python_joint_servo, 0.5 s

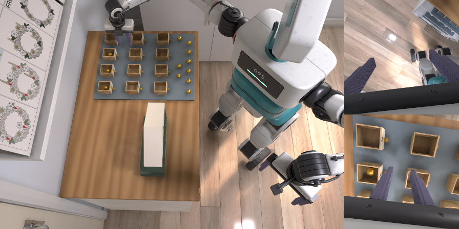R joints 98 90 -99 81 -93 90 -57, 353 -634 938, -3 -5 -100, -74 67 -1, 40. L joints -16 130 39 103 131 -96 35, 376 315 1183, 0 0 -100, 0 -100 0, 128. Torso joints 379. Base. Camera 709 231 2126, -22 -32 -92, -77 64 -3
right.servo_j([1.715, 1.576, -1.735, 1.411, -1.626, 1.574, -1.000])
right.gripper.move(0.040)
left.servo_j([-0.282, 2.269, 0.675, 1.796, 2.291, -1.670, 0.603])
left.gripper.move(0.128)
torso.move(0.379)
base.move(0.000, 0.000, 0.000)

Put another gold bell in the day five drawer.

right.servo_j([1.759, 1.923, -1.737, 1.925, -1.724, 1.692, -0.839])
left.servo_j([-0.281, 2.268, 0.675, 1.797, 2.290, -1.670, 0.603])
